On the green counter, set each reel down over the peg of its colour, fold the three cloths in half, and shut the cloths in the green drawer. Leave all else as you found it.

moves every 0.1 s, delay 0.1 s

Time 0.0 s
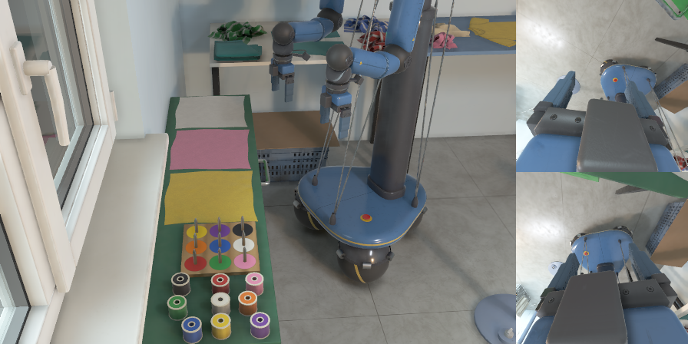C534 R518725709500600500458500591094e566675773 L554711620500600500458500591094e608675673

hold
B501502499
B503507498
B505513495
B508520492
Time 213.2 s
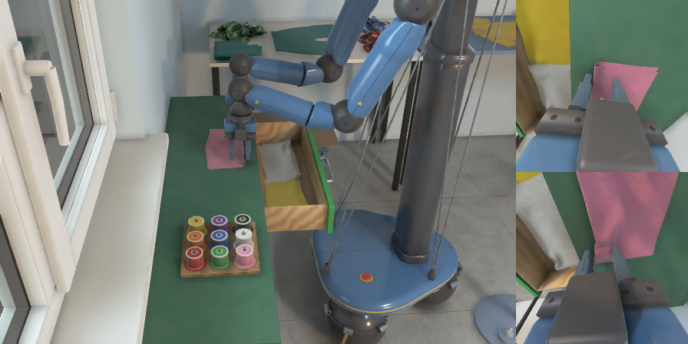C534 R480735664496600500400496494038e557691690 L481736619497600499400496494038e561690601

R501503500 L500508500
R500502500 L500508500
hold
L500506500
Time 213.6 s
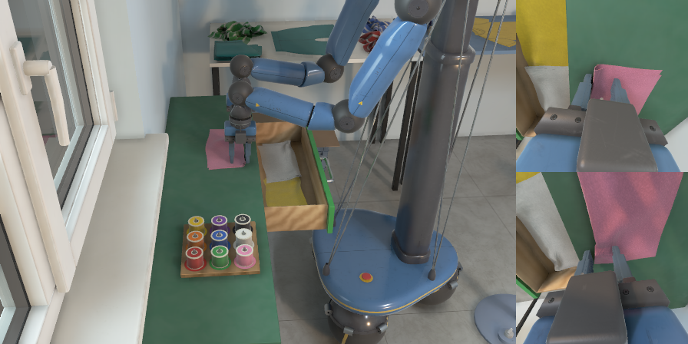C534 R481736664496600500400496494038e557691690 L481739619496600500400496494038e560690601

R498501500 L500505500
R499501500
R499501500 L501504500
hold
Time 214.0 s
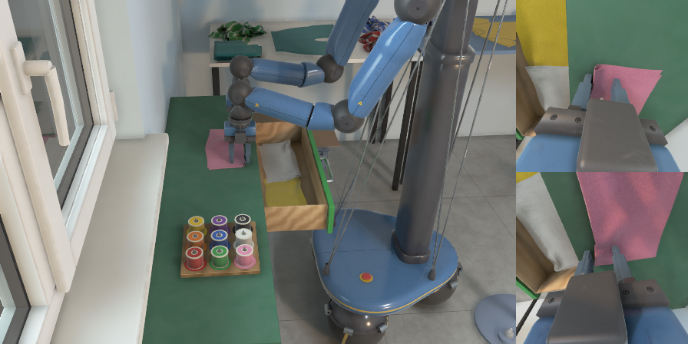C534 R481737664496600500400496494038e557691690 L481739619497600499400497494038e560690601

R499501500
R500501500
L500503500
R500501500
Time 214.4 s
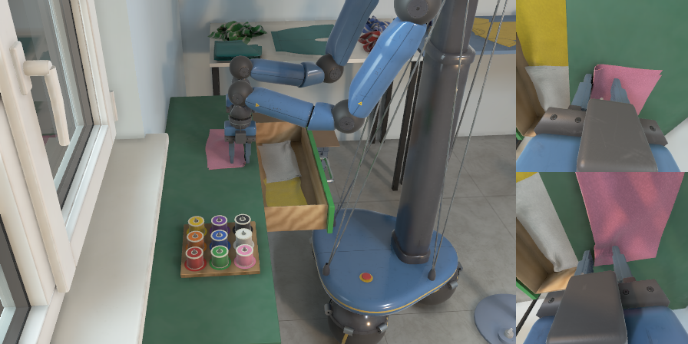C534 R481737664496600500400496494038e557691690 L481739619497600499400497494038e561690601

L500504500
hold
hold
R499501500
R499502500
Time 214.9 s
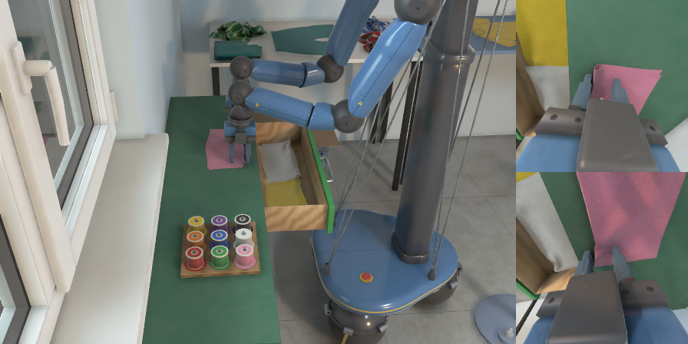C534 R481738664496600500400496494038e557691690 L481739619497600499400497494038e560690601

R499502500
R499502500 L500503500
R499502500
R500502500 L500504500
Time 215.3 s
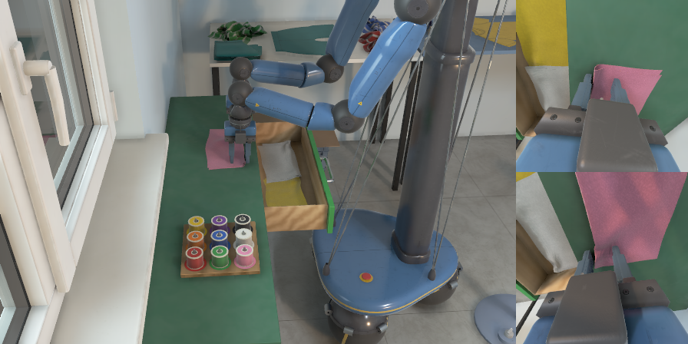C534 R480738664496600500400496494038e557691690 L481739619497600499400497494038e561690601

R500503500
hold
hold
hold
R500504500
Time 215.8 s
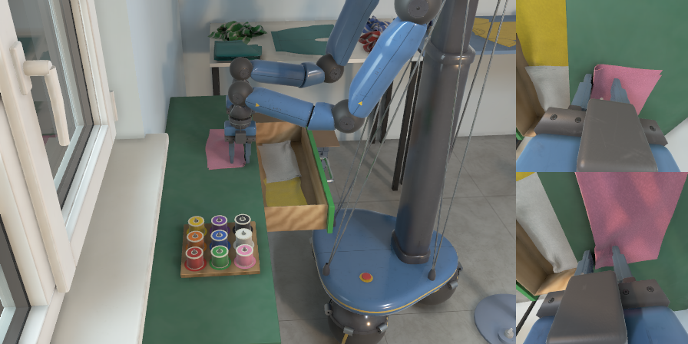C534 R480739664496600500400496494038e557691690 L481739619497600499400497494038e560690601

hold
R500503500
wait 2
R500503500500500500496 L500504500500500500496
hold
R499503500500500500492 L500504500500500500492
L499504500
R498503500500500500488 L498504500500500501490
R498503500 L498504500
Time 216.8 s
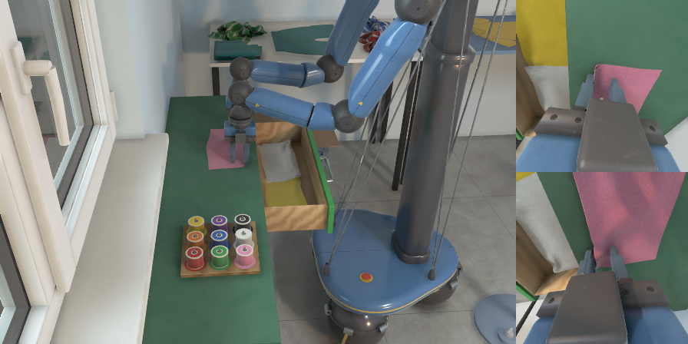C534 R480739664496600500400496494030e557691690 L481739619496600500400496494030e560690601

R498503500500500499494 L499504500500500499493
R497503500 L498504500
R498503500500500499497 L497505499500500500496
R498503500 L497505499500500500500
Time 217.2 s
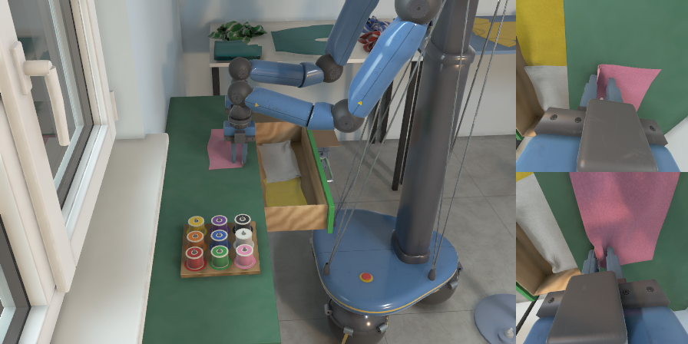C534 R480738664496600500400496494020e556690690 L481739619496600499400496494021e560689601

R497503500500500500495 L497505499500500500492
L496504499
R496504500500500500496 L496504499500500500496
L495505499
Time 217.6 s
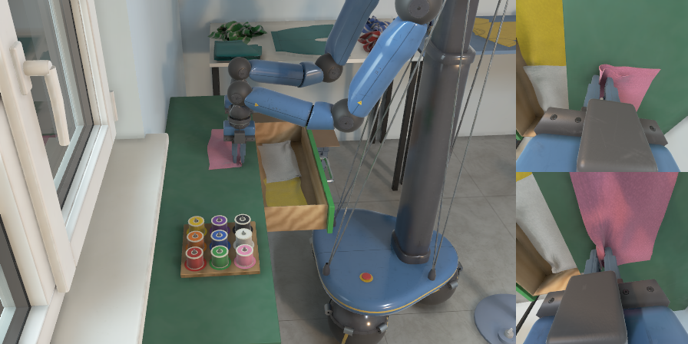C534 R479738664496600500400496494014e556690689 L480739619496600499400496494013e559689601

R496503501500500500497 L496505499500500500497
R496503501 L496505499
R496504501 L497505498
R496504501 L497505498500500500495
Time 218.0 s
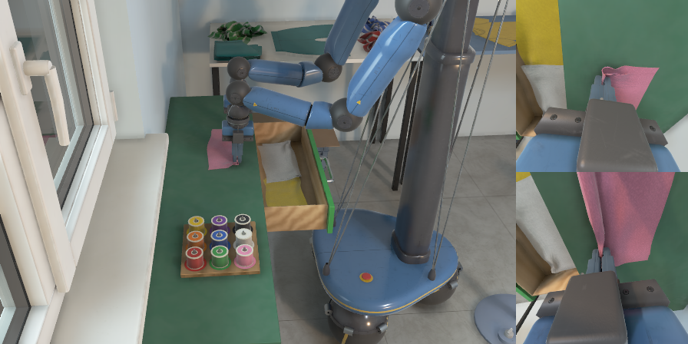C534 R478738664496600500400496494007e555690689 L479738619496600500400496494004e559689601

R496504501 L496505498
R496503501 L496505498
R496503501
hold
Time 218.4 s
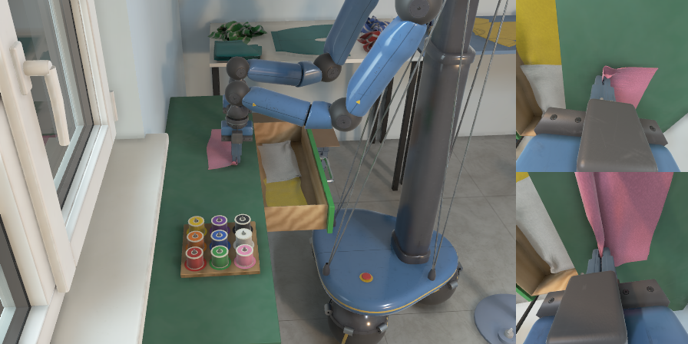C534 R478738664496600500400496494006e555690689 L479738619496600500400496494002e558689601

L497505498499500500500
hold
hold
hold
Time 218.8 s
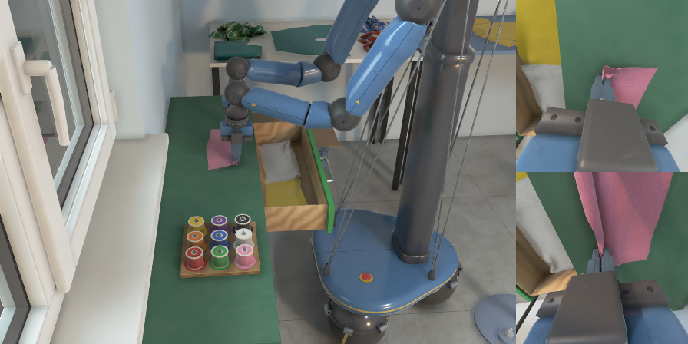C534 R477738664496600500400496494006e554690689 L479738619496600500400496494002e558688601

R498503501501500499500 L497504498
R498502501 L498502499
R498500501 L498500499
R499497501 L499497499
R499494501500500500495 L500493499
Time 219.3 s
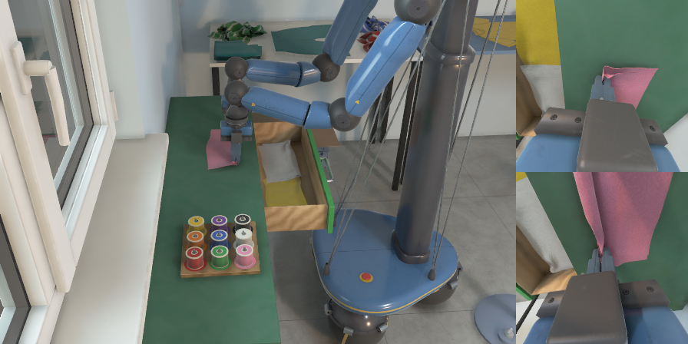C534 R477738664497600500400497494006e554689689 L478738619496600499400496494002e558689601

R500491500500500501500 L501491499500500501500
R500490500 L501490500
R501491500500500501500 L502490500500500501500
R500491500 L501491500
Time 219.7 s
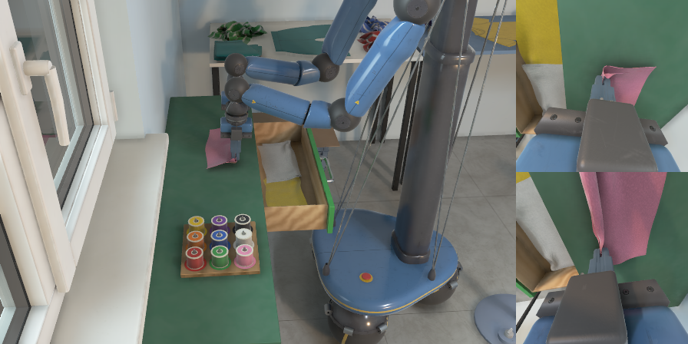C534 R477734664496600500400496494003e554689689 L478735618495600499400495494002e558689601

R500492500500500501500 L501492500500500501500
R499493500 L500492501
R500495500500500501500 L501494500
R500496500 L501496500
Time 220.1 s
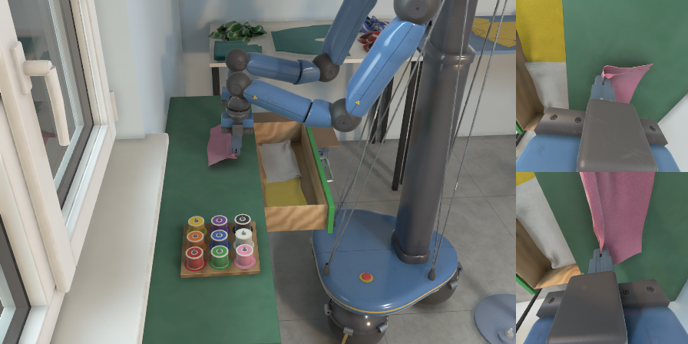C534 R476730664494600500400494494003e554689689 L479731619494600499400494494002e559689601

R500497500
L500499500
hold
hold
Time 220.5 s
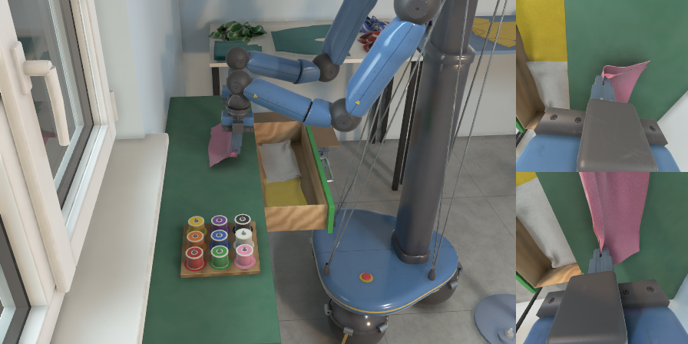C534 R476729664494600500400494494003e554689689 L479730618494600499400494494002e559689601

hold
R501497500500500501500 L501497500500500501500
R501493500500500502500 L501492500500500502500
R502487501500500503500 L502487500500500503500
R502482500500500504500 L502482500500500504500
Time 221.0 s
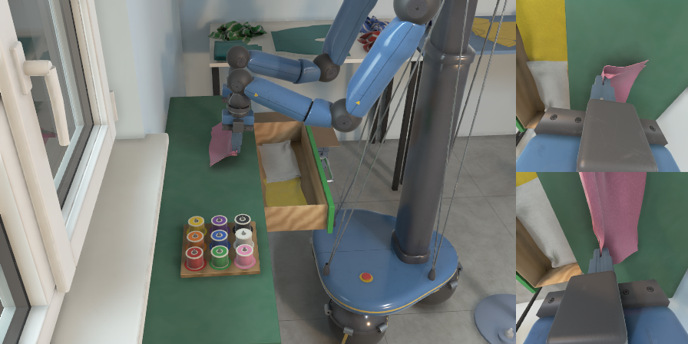C534 R476728664492600500400492494003e554690689 L479728618492600500400492494002e559689601

R504479499500500506500 L504478499499500506500
R505478499500500507500 L505476498499500507500
R508478498499500508500 L507477497500500508500
R509478496499500509500 L510478496500500509500
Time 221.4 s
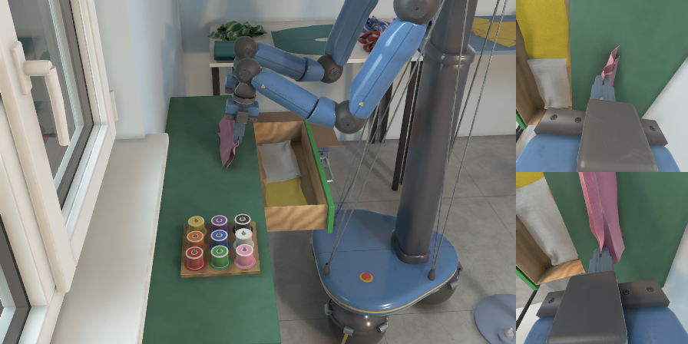C534 R478718664482598500402482494003e559691690 L481718618482598499402482494002e564691601

R511479495500500509500 L511480495499500509500
R512482494500500509500 L512483494499500508500
R515488492500500506500 L515488492499500506500
R519493490 L519493490
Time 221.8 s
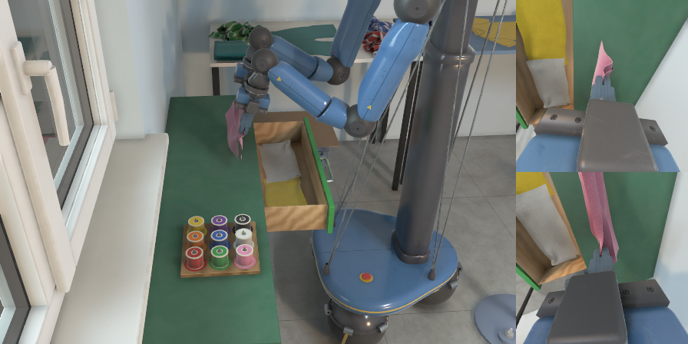C534 R484709661469595499405469495003e566693690 L486709615469595498405469495002e572694599

R521497489500500501500 L521497489500500501500
R522500489 L521500488
R521503489 L521503488
R519507489 L519506489
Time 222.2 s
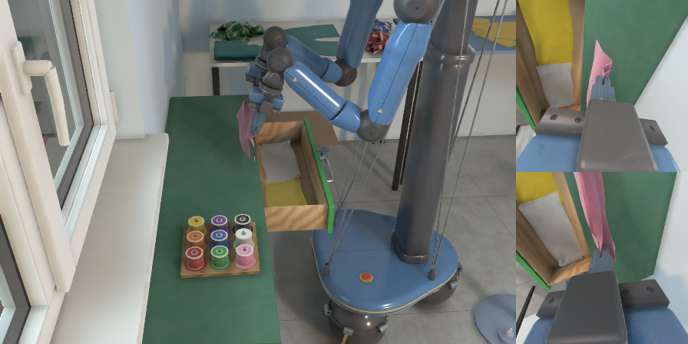C534 R492708657468595499406468495003e570695691 L494708611468595498406468495002e579695597

R516513490500500499500 L516513490500500499500
R512518492500500497500 L512518492500500498500
R507521494500500497500 L508522494500500497500
R504524497500500497500 L504524496500500497500
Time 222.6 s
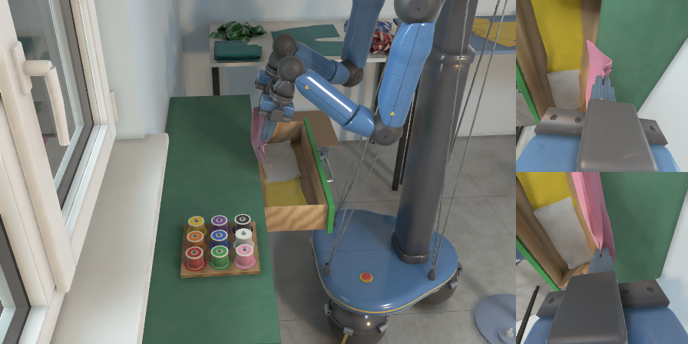C534 R499715652470596499405470495003e576696692 L502715606470595498405470495002e589697594

R502525499500500497500 L502525499500500497500
R501524500500500498500 L500524500500500498500
R500520500500500498500 L500520500500500498500
R500516500 L501516500
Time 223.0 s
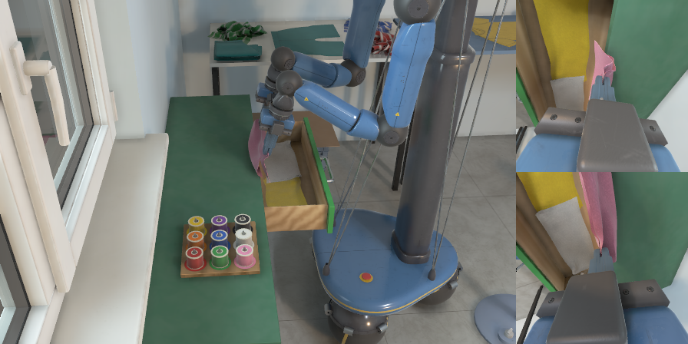C534 R500725652474597500404474495003e578696693 L502725606473596499404473495002e591697594

R500511500 L500511500
R500507500 L500506500500500500500
L500503500
hold
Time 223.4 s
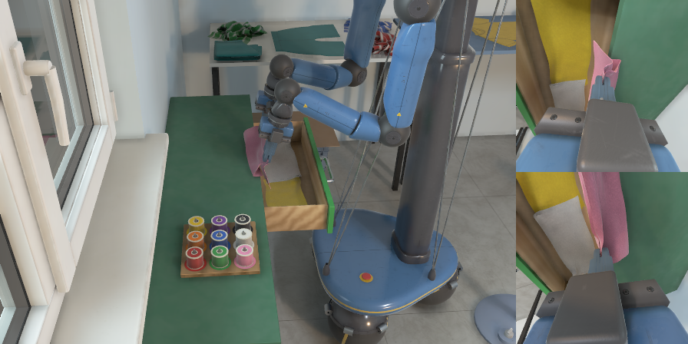C534 R500730652475597500403475495003e579696694 L502730606475597499403475495002e592697593

hold
hold
hold
hold
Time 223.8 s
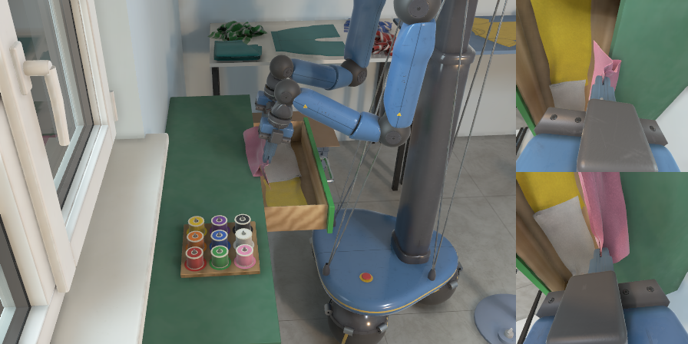C534 R500730652475597499403475495003e579696694 L502730606475597499403475495002e592697593

hold
hold
hold
hold
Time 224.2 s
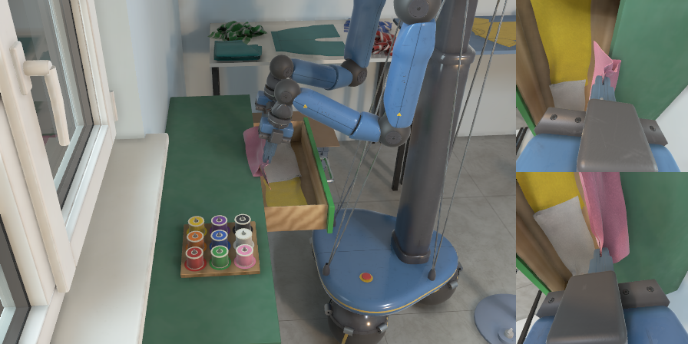C534 R500730652475597499403475495003e579696694 L502730606475597499403475495002e592697593

hold
R501497500 L501497500
R501493500 L501493500
R501489500 L501488500
R501485500500500501500 L501485500500500501500
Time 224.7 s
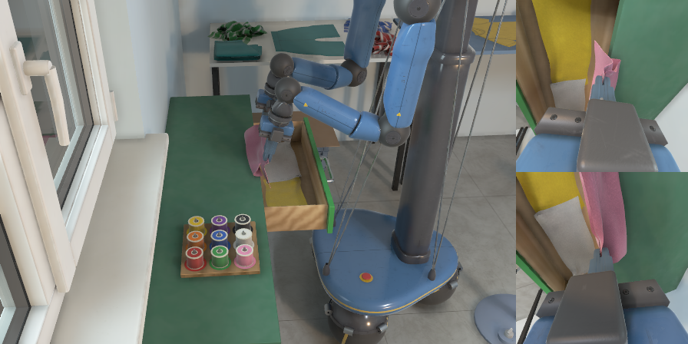C534 R500728652475597499403475495003e579696694 L503728606475597499403475495002e592697593

R501481500 L502482500500500502500
R503480500500500501500 L503480500
R506483500 L506483500
R509488501500499501500 L509488501
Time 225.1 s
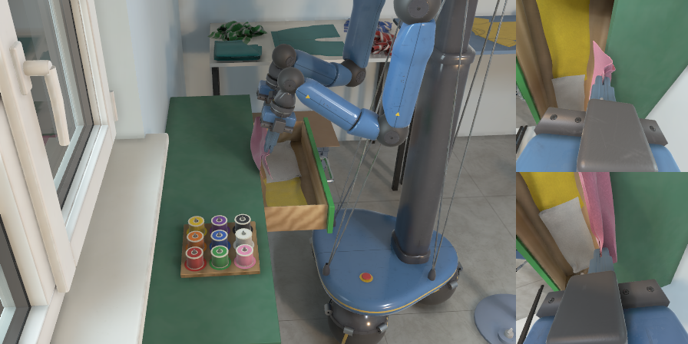C534 R501720652473596499404473495003e577696693 L504720606473596499404473495002e591697594

R513494501500500500500 L513494501
R517499501500500499500 L518499501500500499500
R519504501500500498500 L518504501500500498500
R517508501500500498500 L516508501500500498500
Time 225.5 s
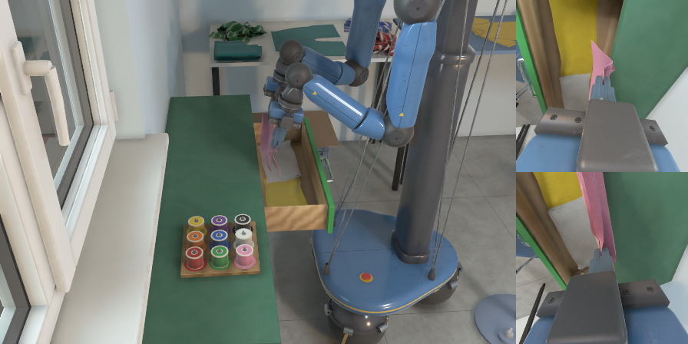C534 R507718652474597499404474494003e580696695 L510718606474597499404474495002e595697593

R512512501500500496500 L512512500500500497500
R508515500500500495500 L508515500500500496500
R504516501500500496500 L504516500500500496500
R502514501500500497500 L503514500500500496500
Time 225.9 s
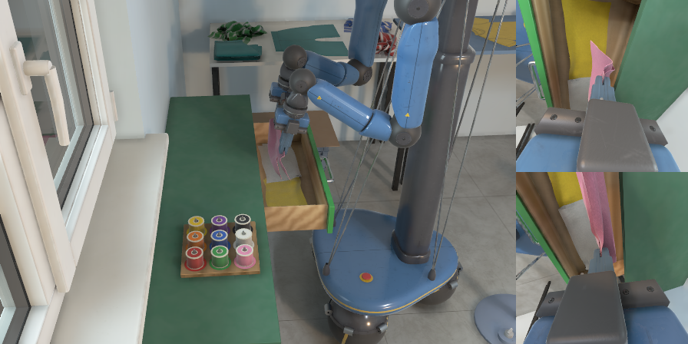C534 R513725652480598499402480494003e584697697 L515725606479598499402479495002e600697592

R501509500500500498500 L502509500
R501505500 L501505500500500499500
hold
hold
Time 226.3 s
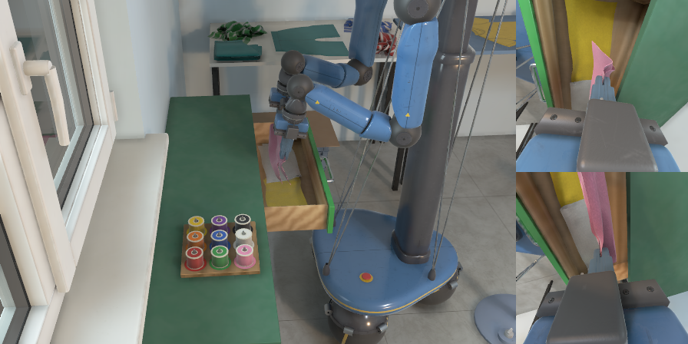C534 R513728652482598499402482494003e584697698 L515728607482598499402482495002e600697592

hold
hold
hold
hold
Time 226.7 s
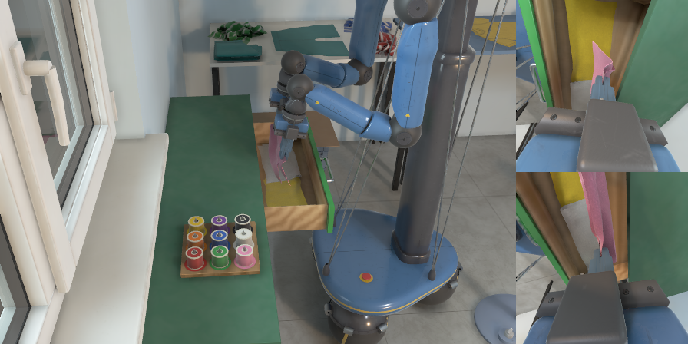C534 R513728652482598499402482494003e584697698 L515728607482598499402482495002e600697592

hold
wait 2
R499501500 L499501500500500501500
R498502500500500502500 L498502500500500502500
R498503500500500504500 L498503500500500504500
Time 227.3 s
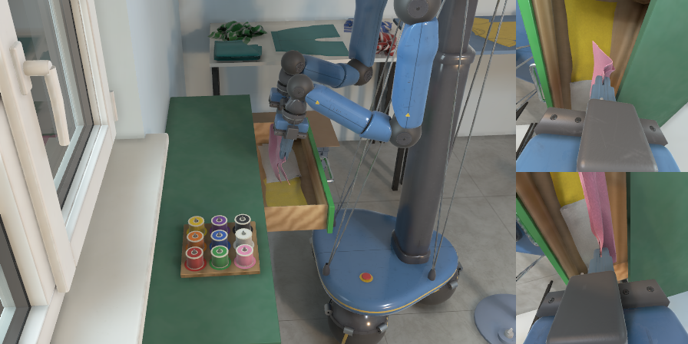C534 R513728652482598499402482494003e584697698 L515728607481598499402481495002e600697592

R497505500500500506500 L497505500500500505500
R496506500500500507500 L496506500500500507500
R495507500500500507500 L495507500499500508500
R495507499499500507500 L494507499499500508500
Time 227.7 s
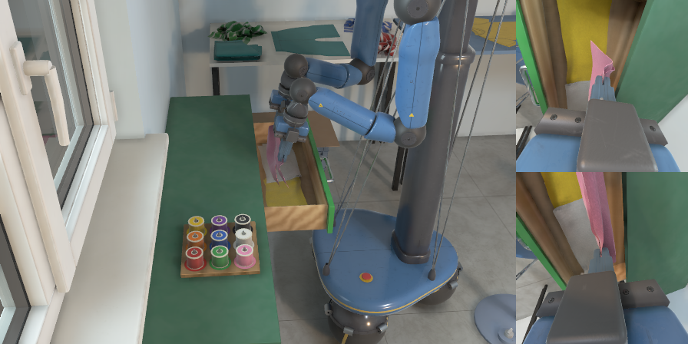C534 R511730652473596499404473494003e588697700 L513731606473596499404473494002e605696591

R495507500499500508500 L494506499500500507500
R495507500500500508500 L495506500500500507500
R495507500500500508500 L495507500499500508500
R496507500499500508500 L496507499499500508500
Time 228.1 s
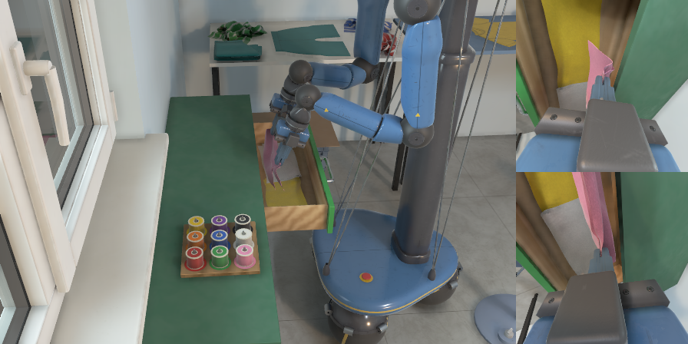C534 R509734652462593499408462495003e591697703 L511734606462593498408462495002e610696589

R496506500499500508500 L496506500500500508500
R496506500500500507500 L497507500500500508500
R496506499500500507500 L496507500500500508500
R496506499500500508500 L496506499500500508500
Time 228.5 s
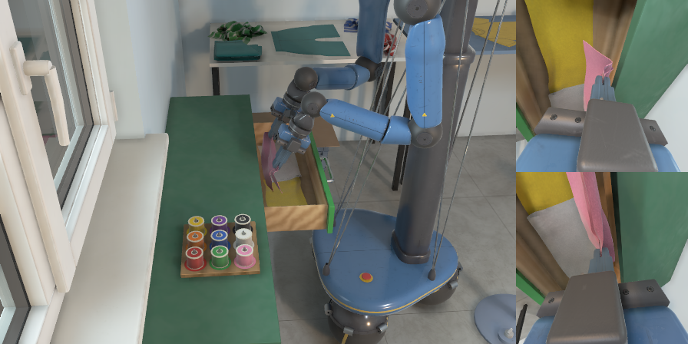C534 R507736652453588498412453495003e594697705 L509736606453588497412453495002e614695588

R497506500499500508500 L497506499499500507500
R498505500499500506500 L498505500499500506500
R498504500500500505500 L498503501500500505500
R498503500500500503500 L498502500500500504500
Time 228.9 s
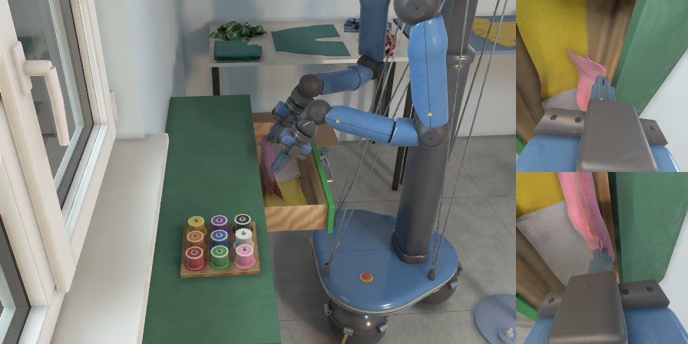C534 R505739652444583497417444495003e596696708 L508739606444583497417444495002e618694587

R499502500500500502500 L499502500
L500501500
hold
hold
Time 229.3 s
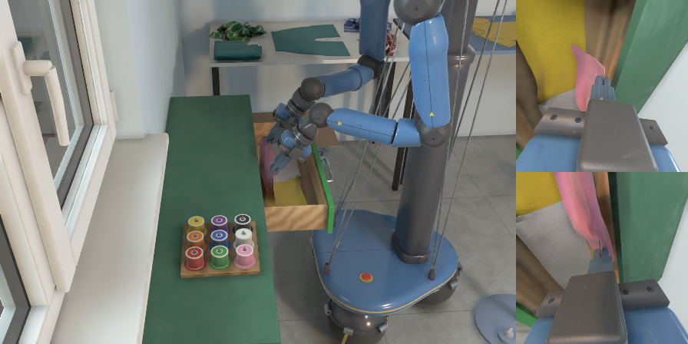C534 R505740652441581498419441495003e597696709 L507740606441581497419441495002e619694586

hold
hold
hold
hold
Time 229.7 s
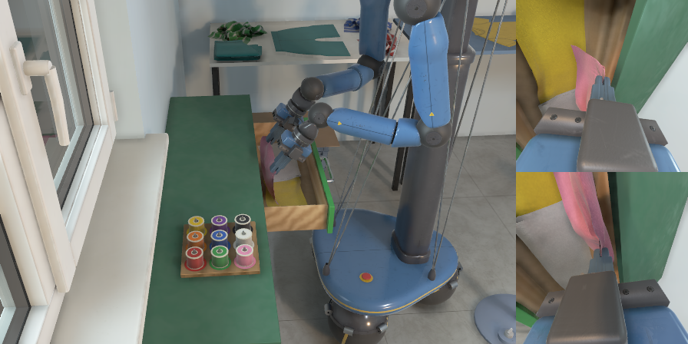C534 R505740652441581498419441495003e597696709 L507740606441581497419441495002e619694586

hold
hold
hold
hold
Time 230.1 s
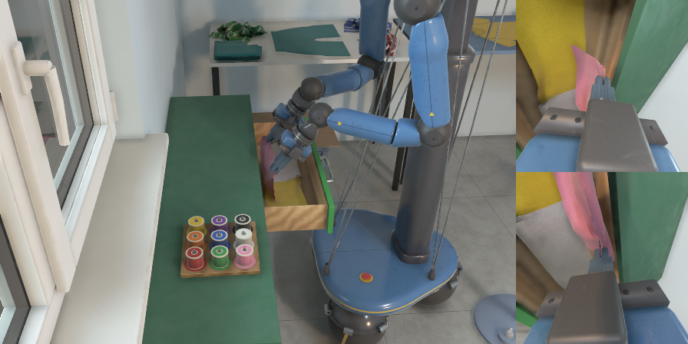C534 R505740652441581498419441495003e597696709 L507740606441581497419441495002e619694586

R499498500 L500498500
R499496500 L499496500
R498493500 L498493500
R498491500 L498491500
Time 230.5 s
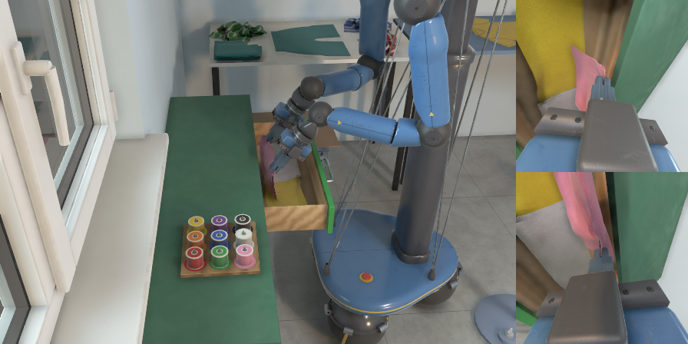C534 R505739652441581498419441495003e597696709 L507739606441581497419441495002e619694586

R498490500 L498491500
R498491500 L497492500
R498494500 L498494499
R499497500 L499496499
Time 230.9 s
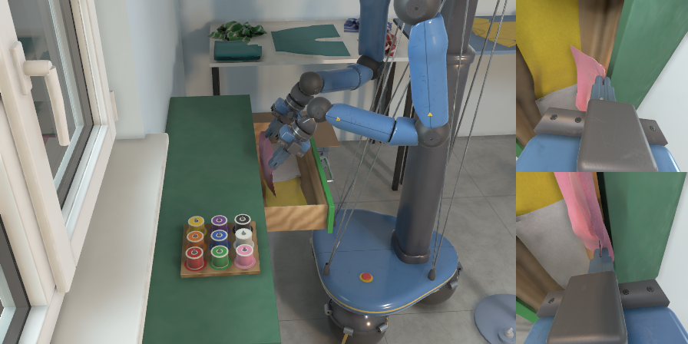C534 R504735652441581498419441495003e596696708 L506735606441581497419441495002e617694587

L499498500
R500499500
hold
hold
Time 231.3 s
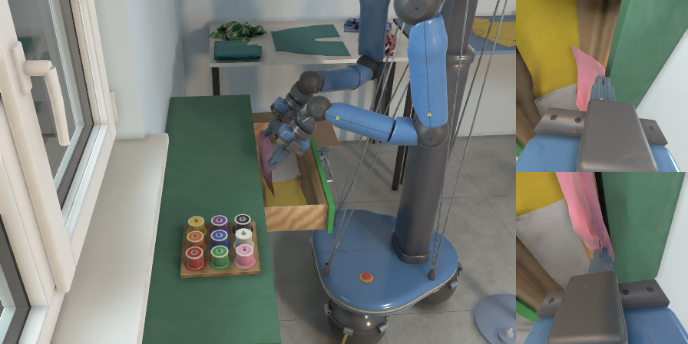C534 R503734652441581498419441495003e596696708 L506734606441581497419441495002e617694587

hold
hold
R502499500500500499500 L503498500500500499500
R505498500500500497500 L505497500500500497500
R508496500500500495500 L508495501500500495500
